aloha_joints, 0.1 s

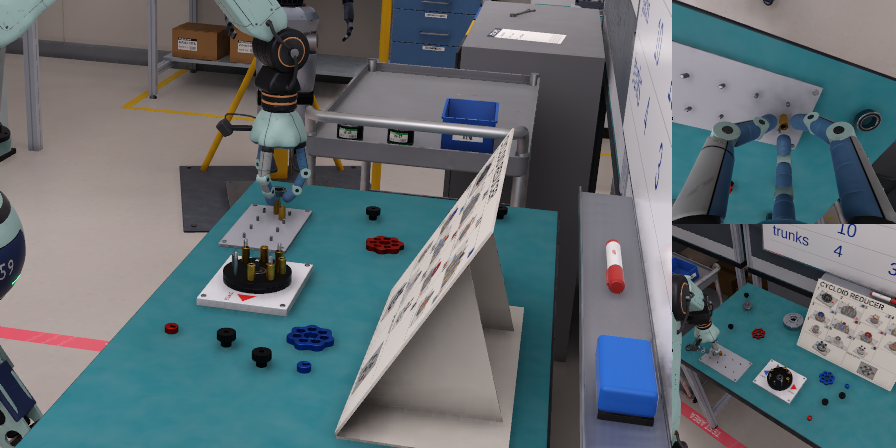R joints -40 36 98 -9 40 -35, 376 340 42, 0 0 -100, 15 99 0, 20, tips 0 -18 147, 16 9 146, -16 9 147. Torso joints 262. Base. Camera 957 -1376 656, -25 90 -34, 96 28 5
[-0.705, 0.625, 1.717, -0.153, 0.691, -0.607, 0.14, 0.000, -0.018, 0.147, 0.016, 0.009, 0.146, -0.016, 0.009, 0.147, 0.262, 0.000, 0.000, 0.000]

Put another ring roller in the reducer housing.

[-0.703, 0.641, 1.718, -0.157, 0.673, -0.605, 0.07, 0.000, -0.012, 0.147, 0.012, 0.007, 0.146, -0.012, 0.007, 0.147, 0.262, 0.000, 0.000, 0.000]
